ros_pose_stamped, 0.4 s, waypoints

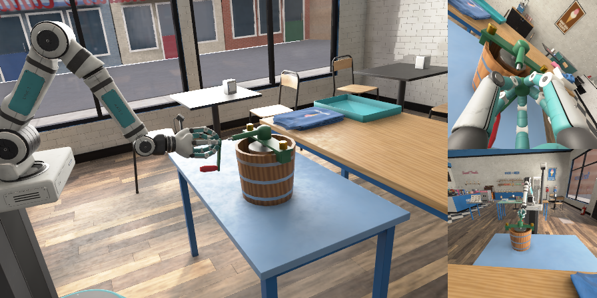R 701 -17 1000, 98 10 -18, 4 -96 -27, 18, tips 0 -17 145, 17 -5 146, 10 14 146, -11 14 146, -16 -6 146. Base. Camera 508 -1111 1412, 19 91 -37, 97 -24 -10
pose: {position: {x: 0.7009, y: -0.0165, z: 1.0002}, orientation: {x: -0.766, y: 0.070, z: -0.627, w: 0.122}}
gripper: {position: 0.0185}
thumb: {thumb_x: 0.0000, thumb_y: -0.0170, thumb_z: 0.1454}
index: {index_x: 0.0170, index_y: -0.0052, index_z: 0.1457}
middle: {middle_x: 0.0098, middle_y: 0.0139, middle_z: 0.1458}
ring: {ring_x: -0.0105, ring_y: 0.0141, ring_z: 0.1458}
little: {little_x: -0.0165, little_y: -0.0057, little_z: 0.1461}
base: {forward: 0.0000, left: 0.0000, turn_left: 0.000}

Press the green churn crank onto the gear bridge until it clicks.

pose: {position: {x: 0.7211, y: -0.0010, z: 0.9967}, orientation: {x: -0.716, y: 0.060, z: -0.678, w: 0.157}}
gripper: {position: 0.0039}
thumb: {thumb_x: 0.0000, thumb_y: -0.0017, thumb_z: 0.1358}
index: {index_x: -0.0070, index_y: 0.0008, index_z: 0.1297}
middle: {middle_x: -0.0032, middle_y: -0.0030, middle_z: 0.1328}
ring: {ring_x: 0.0065, ring_y: -0.0039, ring_z: 0.1288}
little: {little_x: 0.0085, little_y: -0.0017, little_z: 0.1291}
